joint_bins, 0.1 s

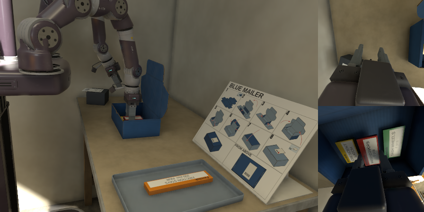R joints -27 47 26 88 0 19 28, 411 -10 847, -2 -1 -100, -2 -100 1, 47. L joints 14 14 45 115 1 -23 -32, 420 283 949, 48 13 -87, -22 -94 -26, 46. Torso joints 776. Base. Camera 119 -1038 1235, 37 88 -29, 93 -37 8

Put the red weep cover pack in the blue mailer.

128 133 128 125 127 126 129 111 128 128 128 128 128 128 128 124 128 128 128 128
